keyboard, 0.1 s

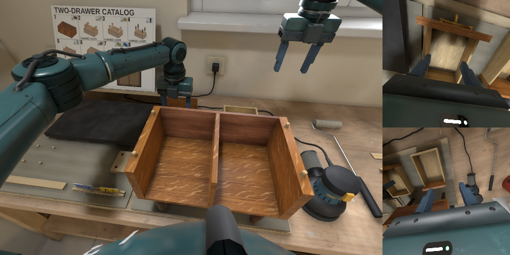R 270 226 457, 0 100 0, 99 0 -13, 60. L -53 409 504, -1 100 0, 99 1 -14, 72. Base. Head 8 45. Camera 539, 0 71 71, 100 0 0

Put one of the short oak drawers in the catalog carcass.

L> d1 f12
